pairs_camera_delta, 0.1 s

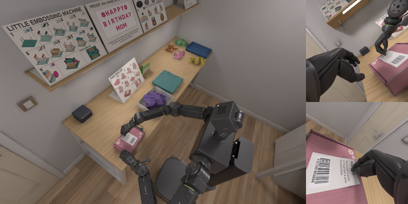R -229 266 1162, -27 67 69, -84 18 -51, 0, tips 12 45 102, 19 38 104, 2 43 104, -11 42 102, -23 44 92. L -181 358 977, -41 19 89, 63 77 12, 30, tips 12 -18 105, 18 -61 105, 4 -61 105, -10 -61 102, -23 -63 92. Base. Camera 1169, 12 -63 -77

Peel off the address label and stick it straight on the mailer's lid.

R: position x=+12 y=+1 z=-7 rotation rx=+0.0 ry=+0.3 rz=-0.2 thumb thumb_x=-2 thumb_y=-4 thumb_z=+0 index index_x=+2 index_y=+2 index_z=+1 middle middle_x=+0 middle_y=+1 middle_z=+2 ring ring_x=+0 ring_y=+0 ring_z=+0 little little_x=+0 little_y=+0 little_z=+0 | L: position x=-1 y=+0 z=+1 thumb thumb_x=+0 thumb_y=+1 thumb_z=+0 ring ring_x=+0 ring_y=+1 ring_z=+0 little little_x=+0 little_y=+0 little_z=+0 | base forward=+0 left=+0 turn_left=+0.0
